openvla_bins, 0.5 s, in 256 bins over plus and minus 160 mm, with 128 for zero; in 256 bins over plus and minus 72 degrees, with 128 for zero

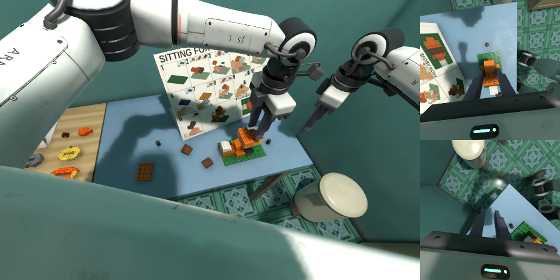R 347 -53 537, 0 54 84, -72 59 -38, 26. L 146 -33 492, 0 54 84, 26 81 -53, 39. Head 12 57. Camera 510, 0 -54 -84

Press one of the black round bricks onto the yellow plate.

128 128 128 128 128 128 51 39 122 127 128 124 121 56 128 128
